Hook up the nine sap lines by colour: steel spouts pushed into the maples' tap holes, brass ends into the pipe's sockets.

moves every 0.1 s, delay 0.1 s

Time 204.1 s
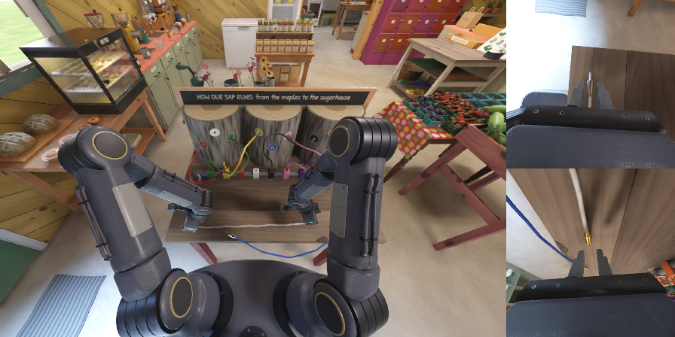C550 R569683328550587500500500600022e552556313 L427682322450587500501500600023e420562311 E500550

R500499499 L501499500500500500500
hold
L500499499
hold
hold
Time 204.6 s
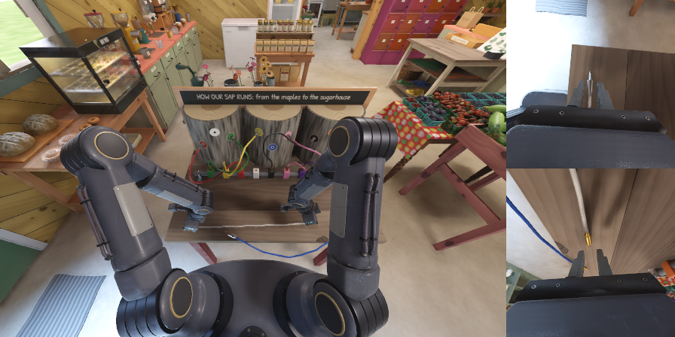C550 R569683328549587500500500600022e552556313 L427682322450587500501500600023e420563312 E500550

hold
hold
hold
L500500500
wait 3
R499505498500499500500 L501506498500499500500e530493507
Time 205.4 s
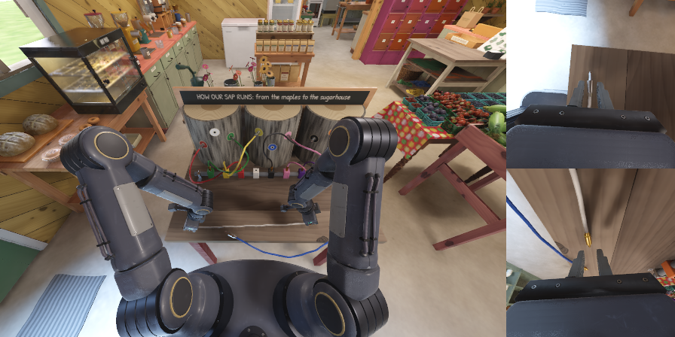C550 R569683328549587500500500600022e552556313 L427682322450587500501500600023e419563312 E500550

R498510498500498499500 L502512498500497500500e565487511
R499513498500498499500 L503514499500497500500e578490511
R499513498500498500500 L502512501500497500500e569499508
R498511497 L500511501e550505507
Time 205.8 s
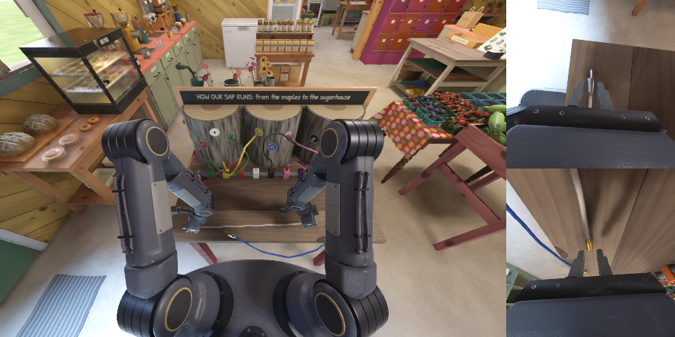C550 R568688327550587501497500600022e548560317 L428688322450587498497501600023e447560316 E500550

R499510498 L500510501501499500500e532508506
R499509499 L500509499e524509505
R500508499 L500508499e522509504
R500506499 L500505499e516507503
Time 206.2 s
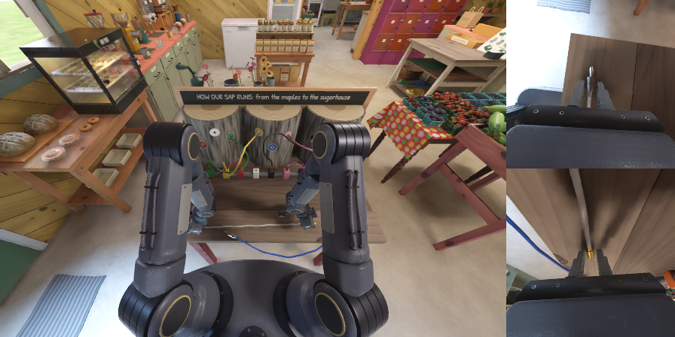C550 R567692327550587501497500600022e546563319 L428692322450587498496500600023e457562318 E500550

L500502499e506504502
R500501499 Le501502501
R500501499500500500478 L500501499500500500477
hold
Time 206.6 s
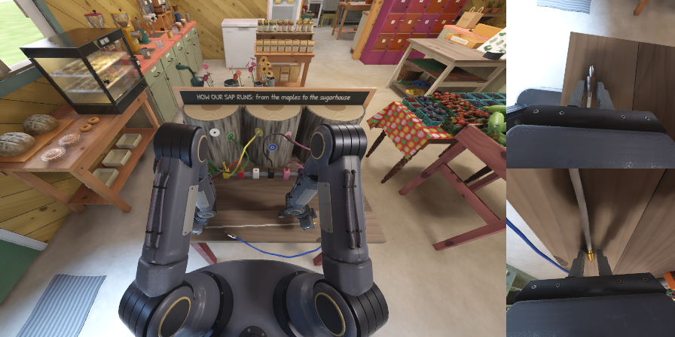C550 R568692327550587501497500600022e546564320 L428692322450587498496500600023e461564319 E500550

hold
hold
hold
hold
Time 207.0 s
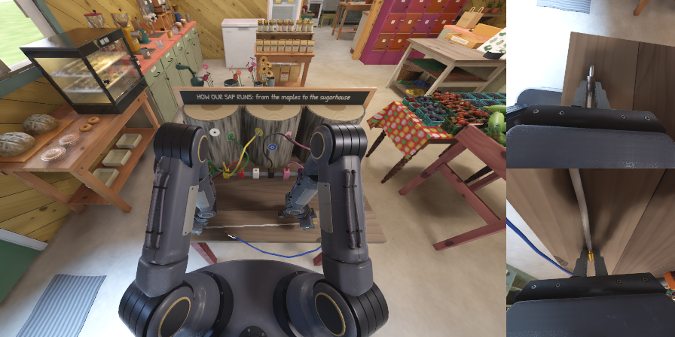C550 R567692327550587501497500600012e545564320 L428692322450587498496500600014e461563319 E500550

hold
hold
R500493500 L499493501e500494495
R500483502 L499483502e498485488
R500469503501501501500 L500469503500501500500e488473478
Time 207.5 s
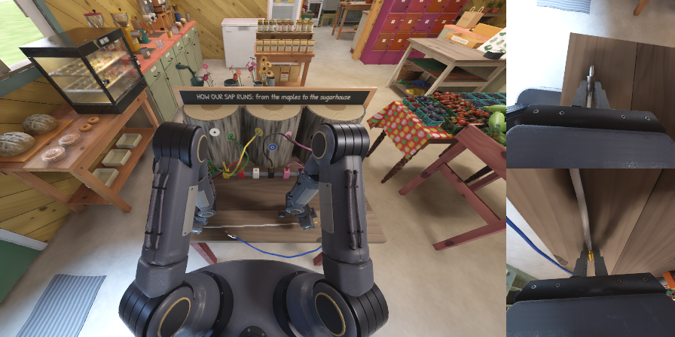C550 R567689328550587501497500600012e547561317 L428689323451587498496500600014e461560316 E500550

R499460504503502504500 L501461505500504500500e478467471
R497458505506505508500 L502458507500508500500
R496462506507508512500 L504460508500512501500
R495464506508509514500 L505461510500514501500
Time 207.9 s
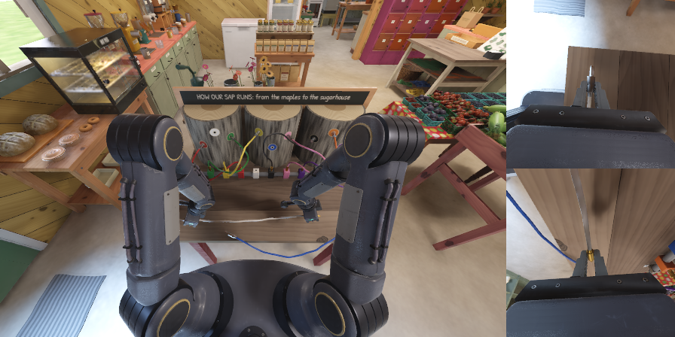C550 R566673330540591505504493600012e559547302 L429673326451587504507500600014e452547302 E500550

R494467506509509514500 L506464510500515500500
R491470506509509514500 L507465511500515500500
R487474506509509515500 L508466512500515500500
R482481507508509515500 L511468513500514500500
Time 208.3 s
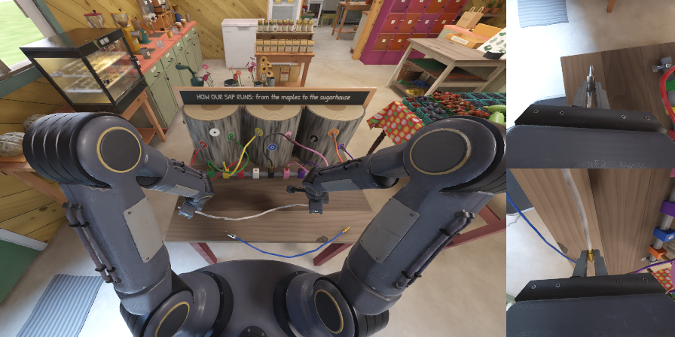C550 R563661333524596512518484597012e568541289 L431660330452587513526500597014e445540291 E500550

R476488508508509514500 L513469514500513499500
R471495509508510514500 L514470516500513499500
R466499509508509515500 L516471518500514499500
R464501509508509516500 L518471518500514499500
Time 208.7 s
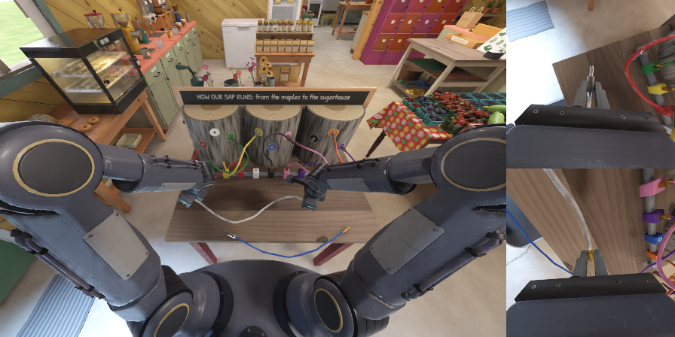C550 R553657337506598521535478591012e572539281 L437647337457587522545500589014e439536280 E500550

R465501509507509515500 L518472518500513499500
R466500509507510515500e486499507 L517473519500513499500
R465500510508510515500e479498507 L516475521501514499500
R465500513509510515500e474499510 L515477522501514499500
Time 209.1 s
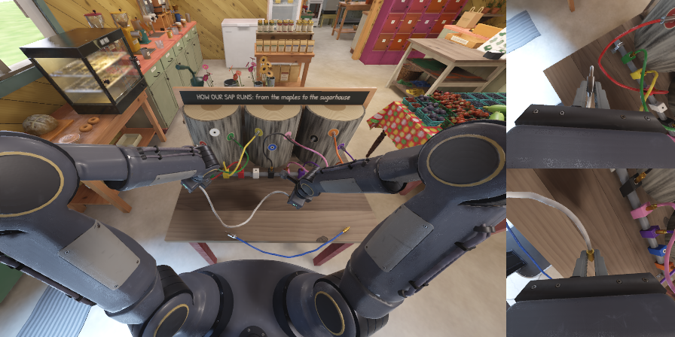C550 R536658342487593533554479581012e566538284 L445634346464588531563499577014e435535275 E500550

R467502517508510515500e473502514 L514479523501514499500
R471503524508509514500e477506520 L513481526501515499500
R473503531509510514500e482511526 L513483531501516500500
R474504538510510514500e490516531 L512486535501518500500
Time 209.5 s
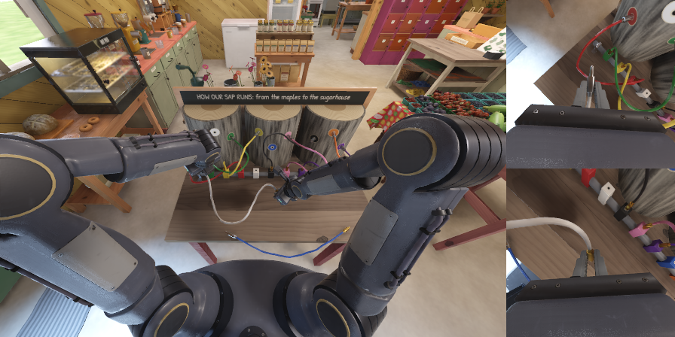C550 R525659350475586545567482572012e558539289 L450627356471588538577498564014e434535275 E500550

R477505543510510514500e498521535 L510489537501519501500
R478506547510509514500e505527539 L508491540501519501500
R480506549510509514500e510531539 L508493540501519501500
R481506551510509513500e514536539 L508495541501519501500
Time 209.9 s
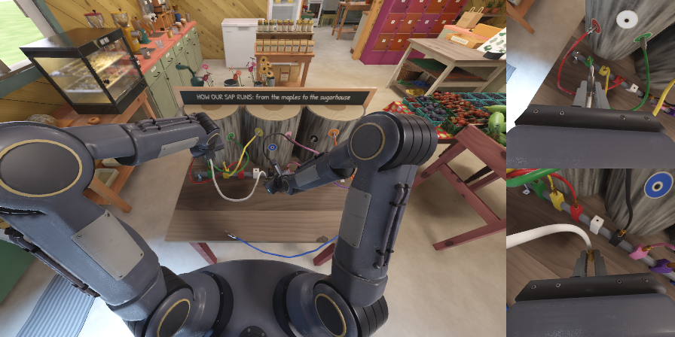C550 R515662369467572560580487559012e555548303 L454623373482587545591498541014e435537281 E500550

R481505551510509513500e516540537 L507498541501518501500
R482505548509509513500e511539533 L505506541501515501500
R484504542509508512500 L503515537501510501500
R488502531507506509500 L501516527501505501500
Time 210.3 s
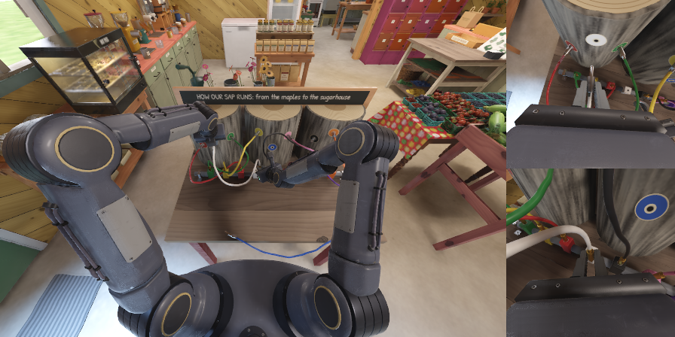C550 R506665392464555575589497545012e560566321 L457625392492587549599500517014e436544295 E500550

R492501519504504506500 L500513516
R496499509e503511507 L500506506
R498499502501500501500
hold
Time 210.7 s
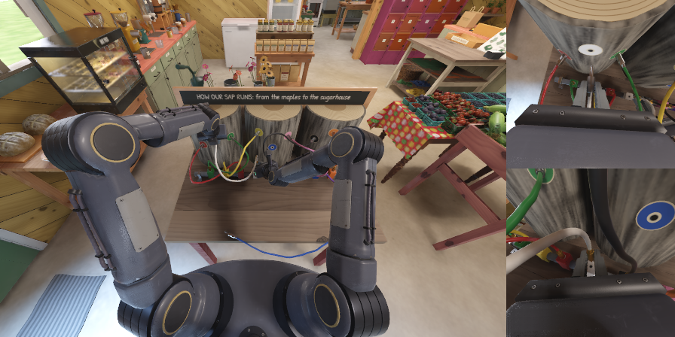C550 R504665397464550579591500542012e560571324 L457629397492587550599500515014e437546300 E500550

L500500498
hold
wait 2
R499505498
R498511498
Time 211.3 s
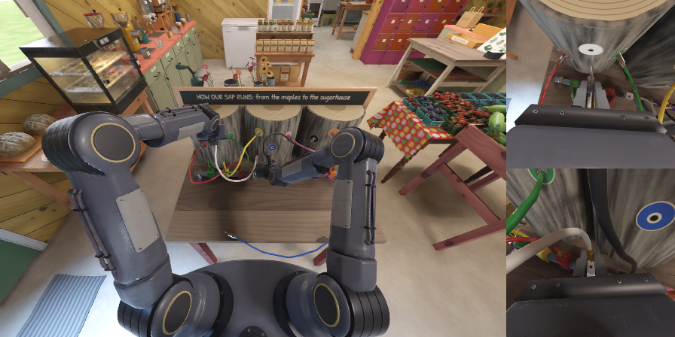C550 R504666397464550579591500542012e561572324 L457629396492587549599500515014e437546300 E500550

R498514498
R499513498
R499512498
R500511499
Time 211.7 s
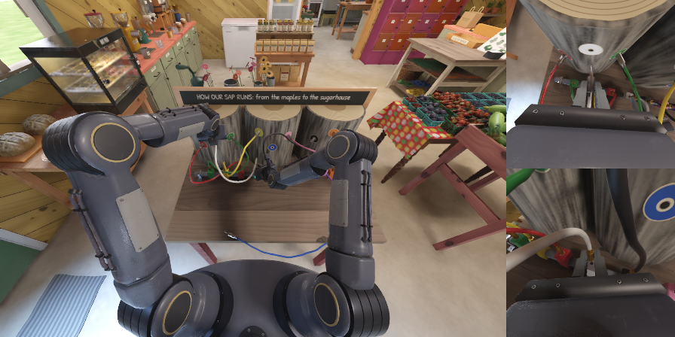C550 R503671397464550579591500542012e561576327 L457629396492587549599500515014e437546300 E500550

R501511499499500500500
R501510498
R500508498498500499500
hold
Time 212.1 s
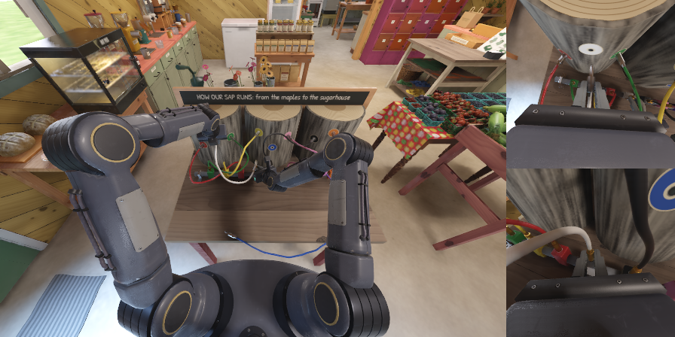C550 R503674397463549579591500542012e561580329 L457629397492587549599500515014e437546300 E500550

hold
hold
hold
R501510497497500499500
R501516496496500499500
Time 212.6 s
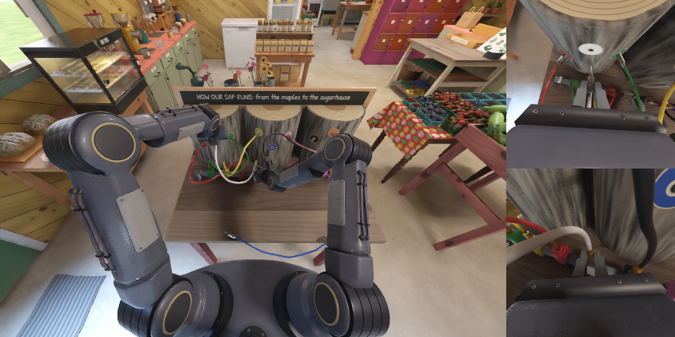C550 R503675397464550579591500542012e561580329 L457629397492587549599500515014e437546300 E500550

R502521495495500498500e494508504
R502525494493499498500e493509504
R502525494e494508504
Re495506503
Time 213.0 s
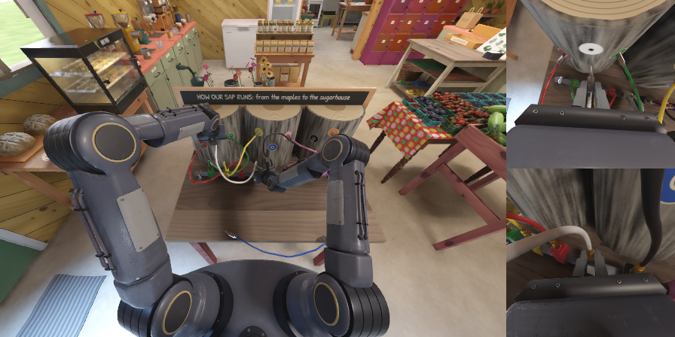C550 R503677398463550578591500542012e560581330 L457629397492587550599500515014e437546301 E500550

R502521494
hold
R502519494494500498500
R501510496497500499500
R500500498500500500500
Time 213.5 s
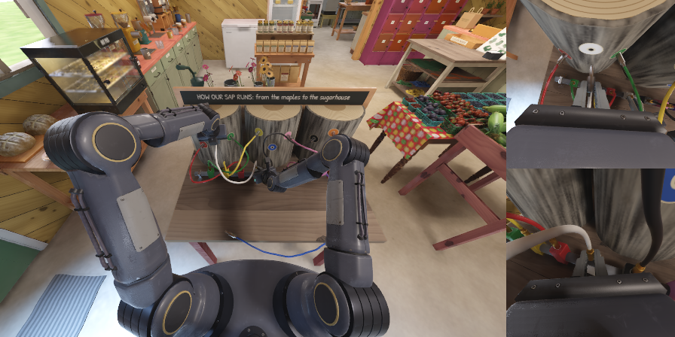C550 R503677398463550578591500542012e560581330 L457629397492587549599500515014e437546301 E500550

R499498499
R499498499501500500514 L500498499
R499499499 L498498504
R499499499500500500500 L495499510
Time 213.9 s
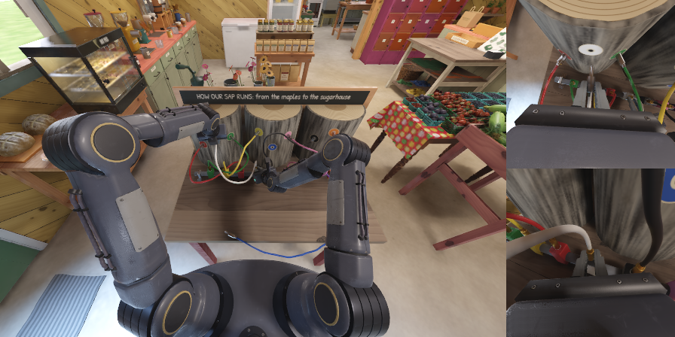C550 R503676397463549579591500542012e560581329 L457628397492587549599500515014e437546300 E500550

R500499498 L494500512
L496499512
R502498495 L498499512
R503496493 L498500511
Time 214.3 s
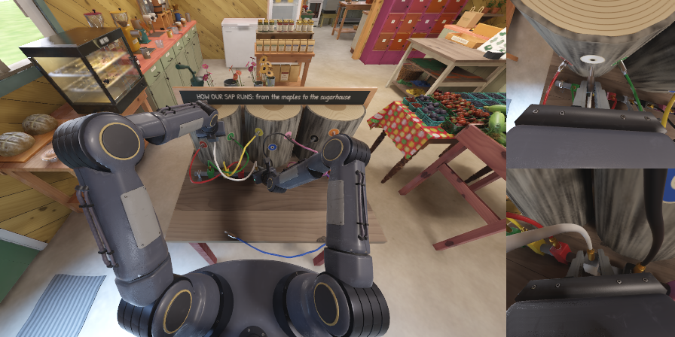C550 R503676397463550579591500542026e560580329 L455628402492587549599500515014e437549304 E500550

R506492488 L498500511
R508489484500500500497 L498499512
R507486485 L497498514502500500500
R504484490 L497498516503500500500
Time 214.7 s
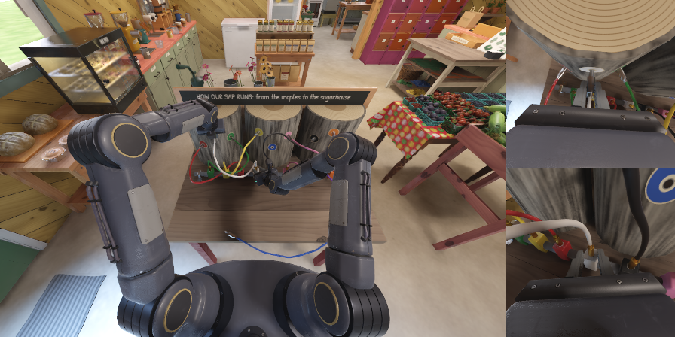C550 R506673392463550579591500542026e563576326 L454629407492587549599500515014e437552308 E500550

R504477491 L496498516504500500500
R505470489e503472482 L496498518505500500500
R506462486 L496497515506500500500
R506459485
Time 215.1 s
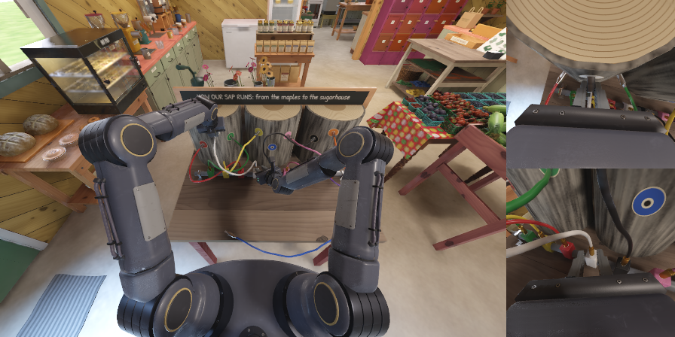C550 R507664389463550579591500542023e564568323 L454629411492587549599500516014e437554311 E500550

R506462487
R506467489
R504477492
R502484495
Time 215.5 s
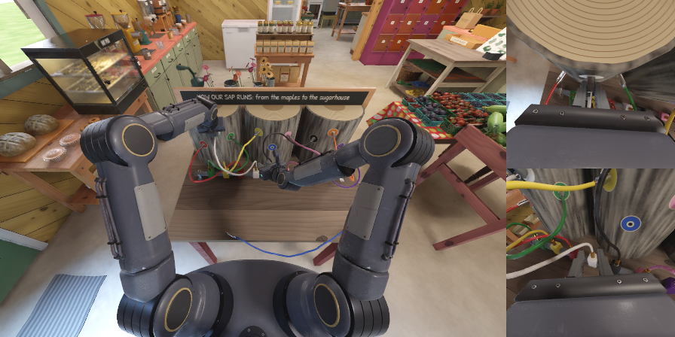C550 R510646382463550579591500542023e568553308 L454629411493587549599499516014e437554311 E500550

R500493499
hold
hold
hold
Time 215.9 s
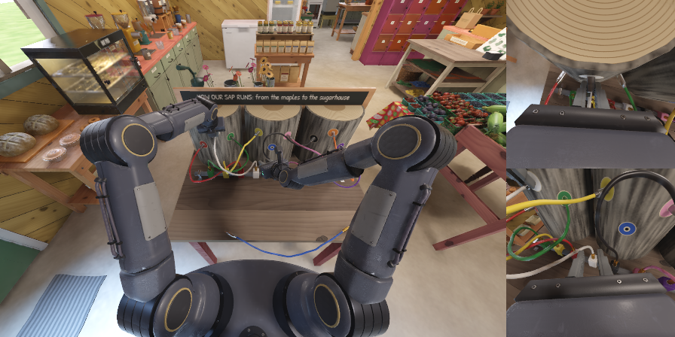C550 R511643381463550579591500542023e568552306 L454629411493587549599499516014e437554311 E500550

hold
hold
R500502504
R500503505
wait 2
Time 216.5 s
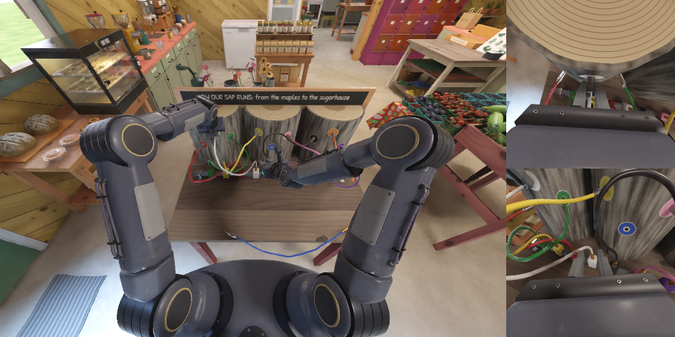C550 R511644382463550579591500542023e569552307 L454629411493587549599499516014e437554311 E500550

hold
R501500498499498498500 L498498507503500500500
R503500493499495496500 L501499500500500500500
R506500486498492494500 L501499498
R509499480498490493500 L501499498500501500512
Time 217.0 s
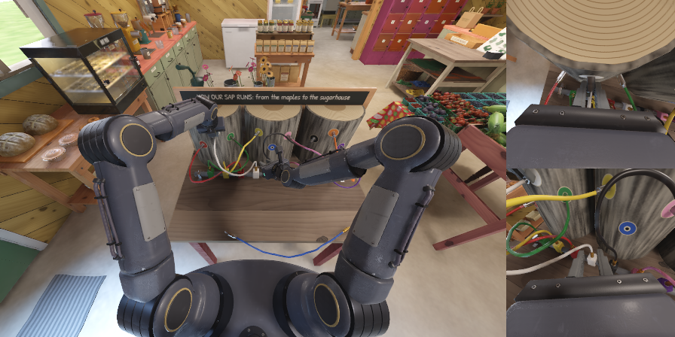C550 R512644379462552576589497546023e570551304 L454629409493587548599499516014e438554309 E500550

R511497475498488491500 L501499499
R511497474498486490500 L501499500501500500500
R512498473497486490500
R512499473497486490500
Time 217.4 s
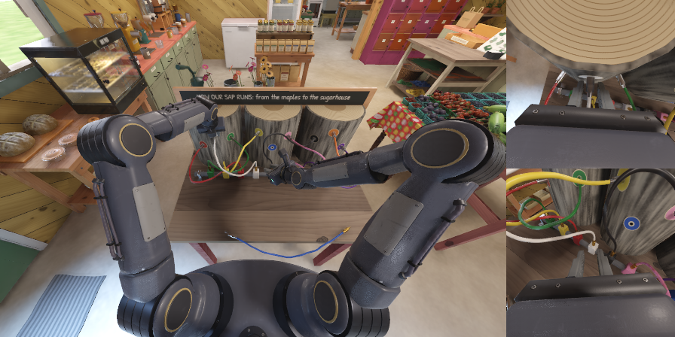C550 R516644369456560567578488562023e576548296 L454629410493587549599499516026e437553309 E500550

R512498472498486489500 L500496496
R512498473499486489500 L500492494500500500497
R512498473499486489500 L500487492
R513499474500486489500 L501484489
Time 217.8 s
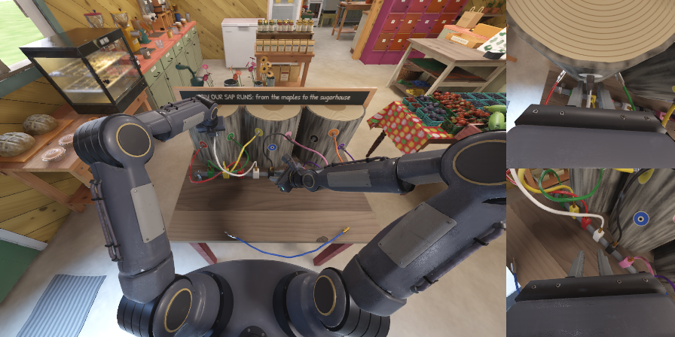C550 R521643358454569556561478576023e583545286 L454627408493587549599499516025e437552308 E500550

R513498474500486489500 L503477482500499500500
R514499474500486489500 L506472473500498500500
R516501475500486488500e516503481 L510474462500495499500
R519505477500487487500 L513482454499491499500
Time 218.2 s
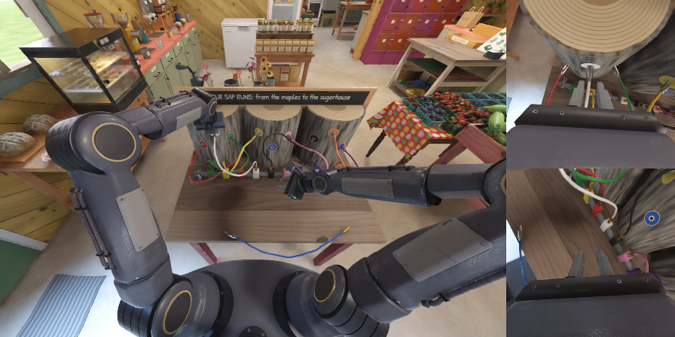C550 R527643348455576547540470587023e590545277 L456617400492587549598499518023e437547301 E500550

R524509481500489486500 L516490450499489499500
R527512484499490486500 L516497449499488499500e501486472
R531515485499491485500 L516503448499487499500
R533517487499492484500 L515507449499486499500
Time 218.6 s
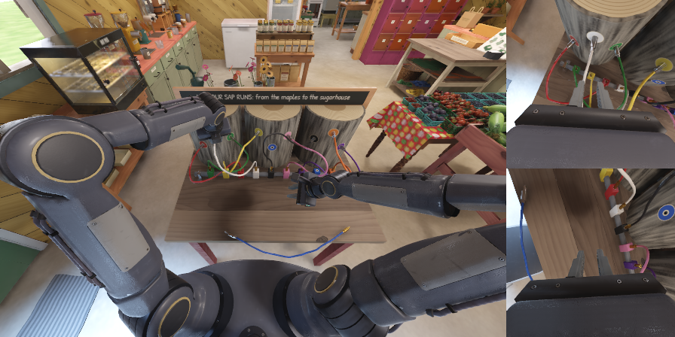C550 R539648339466585539516464592023e592544270 L463614377485587546593497536023e437538284 E500550

R535517488499493484500 L515512450498486499500
R536517489498493484500 L513517451498485500500
R536517489498493483500 L511523453498485500500
R536518488498493483500e499500504 L510528454498485499500
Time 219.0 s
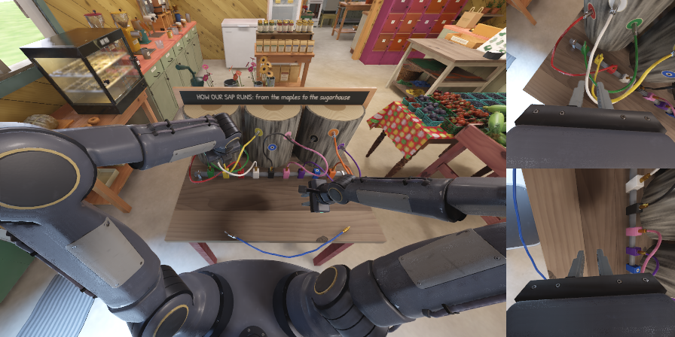C550 R553655336481592535500464593023e591543269 L469620359477588541585498552023e439535279 E500550

R535517488498493484500 L507532457498485499500
R536517488498493484500 L507535459498485500500
R536516489498492484500 L507538461498486500500
R535515489497493484500 L506538464498488500500
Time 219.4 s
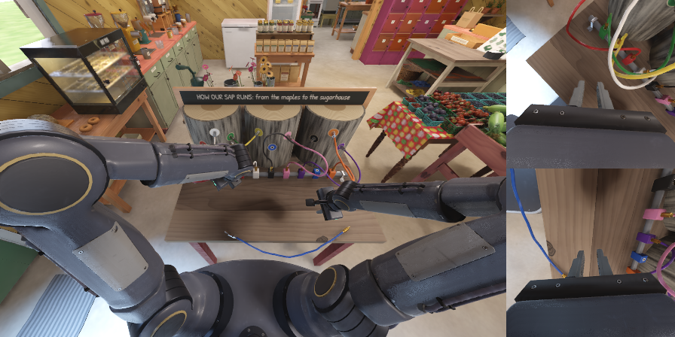C550 R568662331499595531482469593023e590543271 L472634341469589533572499569023e444535278 E500550

R536515488497493483500 L505541466499489501500
R536515488497493483500 L504542468500490501500
R536515489497492484500 L504544471501491501500
R536515489497492484500 L504545472501492501500
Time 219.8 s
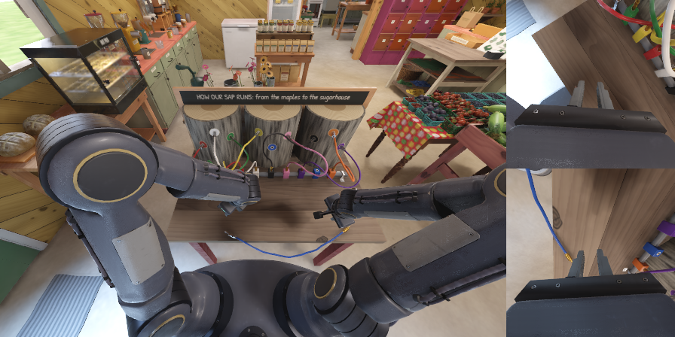C550 R585670326521594528464481591023e592547277 L475654326462589527559500581023e460538285 E500550

R536514489497493484500 L504544473501492502500
R535514488496493484500 L503545473501492502500
R531515490496494486500 L503541477501494501500e547525512
R525517491497494488500 L502538481501495500500e546526505
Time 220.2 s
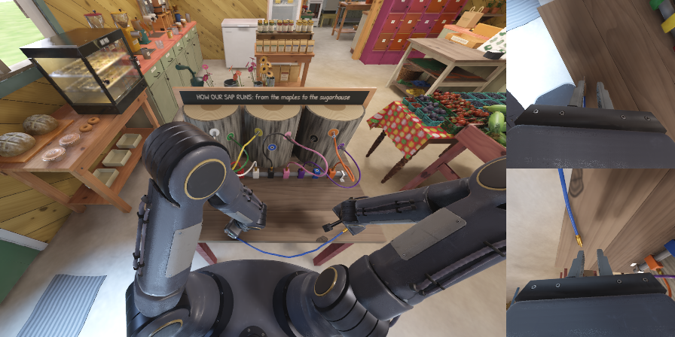C550 R598676322536590526453494588023e596551281 L476671317457587525551501586023e477544289 E500550

R515517495499496492500 L501528489501497500500e539521497
R506515497 L500520495e531516493
R501508498 L500509499e516508495
L499503499e505502498
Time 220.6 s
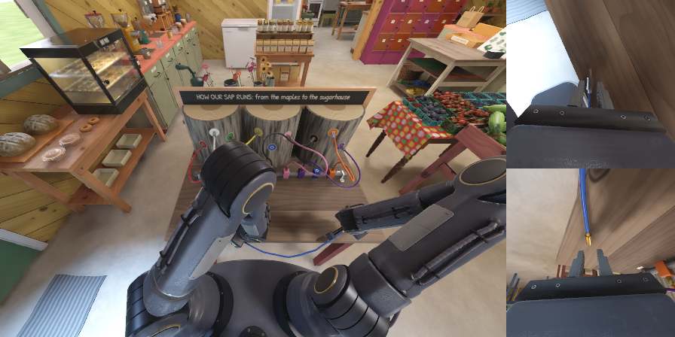C550 R604683320543586526449500586023e602559287 L476682313456586524548500588023e493553289 E500550

hold
hold
hold
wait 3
R499498497
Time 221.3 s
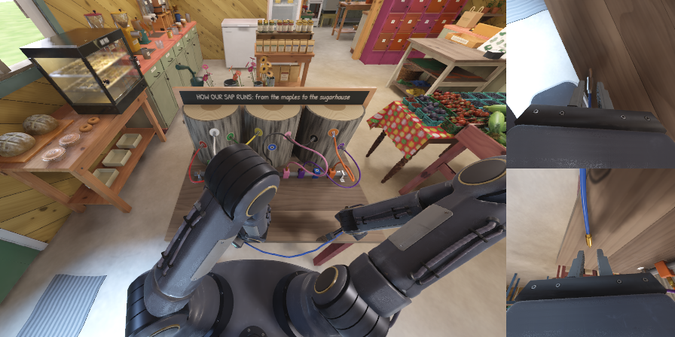C550 R604683320543586526449499586023e602559288 L476682313456587524548500588023e495554288 E500550

R499497497 L498500500
hold
R499499499
hold
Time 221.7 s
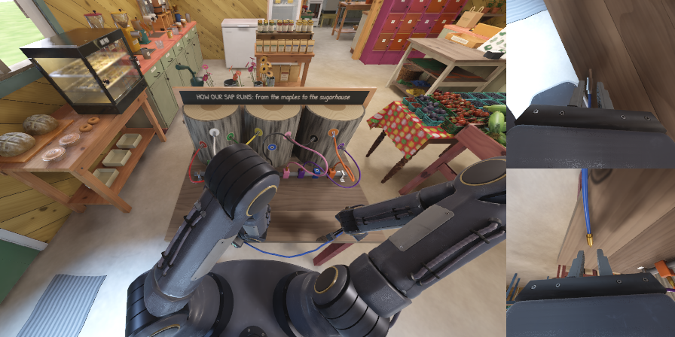C550 R604682320543586526449499586023e602559287 L476682313456587524548500588023e495554289 E500550

hold
R500504499 L499504499501498501500
R500511500 L498509499502497503500e519513496
R500515500 L497513500502497504500e527519493
R500514500 L497515500502497504500e528521491
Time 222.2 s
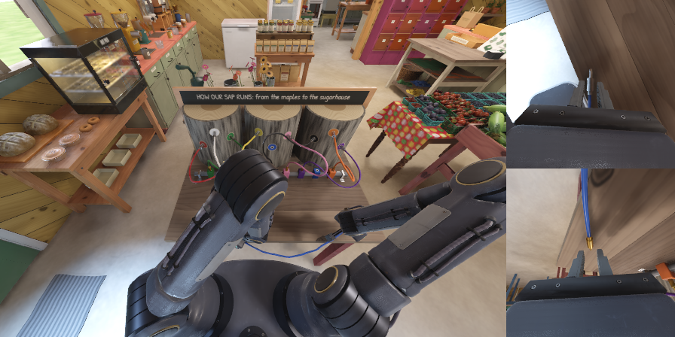C550 R604687320543587526449500586023e605563290 L476686313452584524545500589023e501559287 E500550

R499511499 L498514500502498503500e523519493
R499510499 L498512499501499502500e518516494
R500509500 L499509499e513512495
R500508500 L499508499e510510496
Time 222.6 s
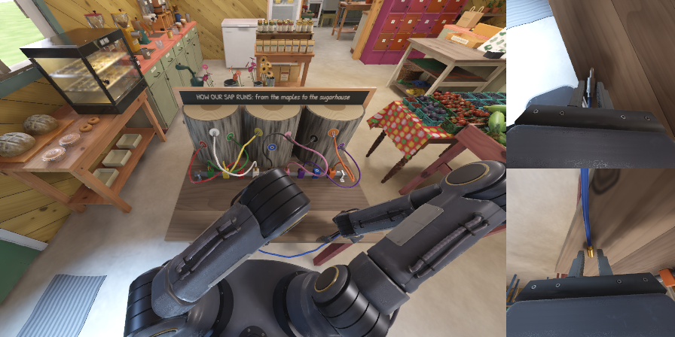C550 R604691320543586526449499586023e607568292 L475690314449583524543500590023e508565285 E500550

R499505499 L500506499e507507498
hold
hold
R499501499499500500477 L499501500500500500477
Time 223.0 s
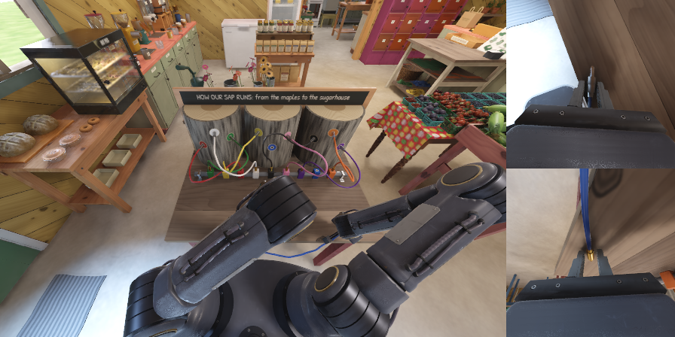C550 R604693320543586526449500586023e608570294 L475692314449582524543500590023e511568284 E500550

hold
hold
hold
hold
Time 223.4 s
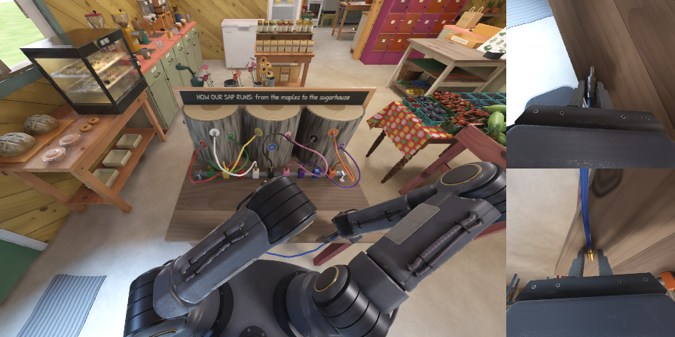C550 R604693320543586526449500586023e608570294 L476692314449582524543500590014e511568284 E500550

hold
hold
hold
hold
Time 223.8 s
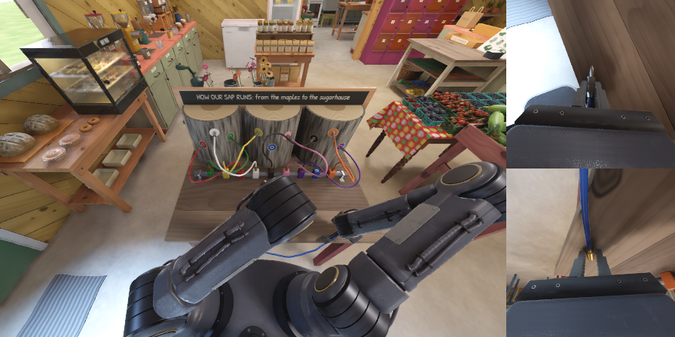C550 R604693320543586526449500586013e608570294 L476692314449582525543500590014e511568284 E500550

hold
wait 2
R500493500 L499492500e496493497
R500483502500501500500 L499483502e491485492
R498469506502502502500 L500472506500501499500e485476487
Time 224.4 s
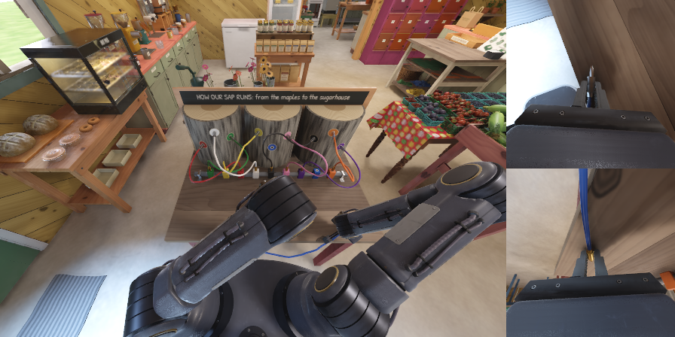C550 R604692320543587525449500586012e607569293 L475691314449582524543500590014e510567283 E500550

R497463507503504505500 L502467508500503499500e480471487
R497470507505508509500 L505470509499506500500
R496483507507510511500 L508477509499507500500
R496490506508511512500 L509483510499508500500
